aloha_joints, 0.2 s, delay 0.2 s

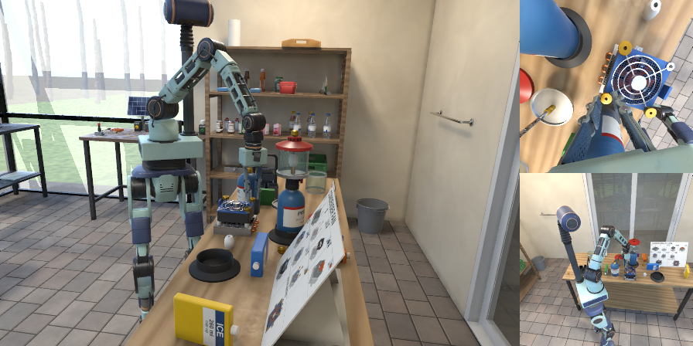R joints -41 44 -11 99 13 39 18, 463 272 123, -1 0 -100, 8 -100 0, 24. Torso joints 445. Base. Camera 1715 -202 573, -90 36 -26, 37 93 3
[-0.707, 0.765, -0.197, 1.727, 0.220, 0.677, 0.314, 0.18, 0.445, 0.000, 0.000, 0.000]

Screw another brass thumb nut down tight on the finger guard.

[-0.715, 0.766, -0.213, 1.726, 0.246, 0.681, 0.412, 0.09, 0.445, 0.000, 0.000, 0.000]
